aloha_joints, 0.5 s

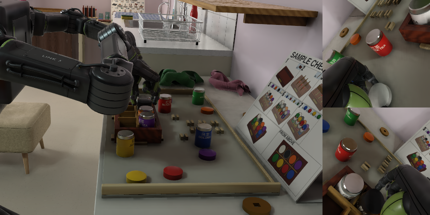R joints 76 17 -76 113 -136 97 -104, 449 23 866, 0 -1 -100, 99 17 0, 31, tips 15 16 124, 14 79 125, 6 45 63, -10 42 57, -22 41 51. L joints 82 68 -92 114 70 -48 22, 472 243 806, -1 0 -100, -86 51 1, 26, tips 15 -17 124, 15 -72 125, 7 -44 68, -10 -40 61, -21 -40 54. Torso joints 305. Base. Camera 347 -1031 1208, 14 94 -32, 99 -12 6
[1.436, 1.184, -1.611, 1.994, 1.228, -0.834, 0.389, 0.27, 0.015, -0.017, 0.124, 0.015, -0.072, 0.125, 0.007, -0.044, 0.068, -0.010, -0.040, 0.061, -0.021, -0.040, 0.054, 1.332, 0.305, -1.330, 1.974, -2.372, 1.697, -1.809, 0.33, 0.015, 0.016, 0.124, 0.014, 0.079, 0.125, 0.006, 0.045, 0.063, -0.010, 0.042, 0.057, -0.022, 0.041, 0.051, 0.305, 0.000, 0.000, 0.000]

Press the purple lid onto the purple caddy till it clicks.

[1.580, 1.071, -1.568, 2.078, 1.255, -1.018, 0.569, 0.11, 0.016, -0.029, 0.123, 0.016, -0.061, 0.123, 0.007, -0.044, 0.063, -0.010, -0.041, 0.058, -0.021, -0.041, 0.051, 1.366, 0.489, -1.246, 1.946, -2.253, 1.567, -2.041, 0.41, 0.015, 0.009, 0.124, 0.014, 0.085, 0.125, 0.006, 0.044, 0.073, -0.010, 0.041, 0.063, -0.021, 0.039, 0.057, 0.305, 0.000, 0.000, 0.000]
